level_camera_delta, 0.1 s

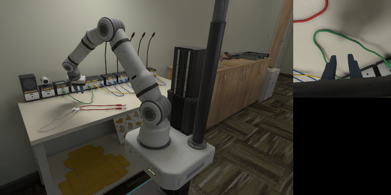R -430 422 1083, -2 90 43, -100 -1 -4, 24. Base. Camera 1301, 1 38 92, 100 -3 0

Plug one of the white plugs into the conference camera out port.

R498500444499521500500 B500500500
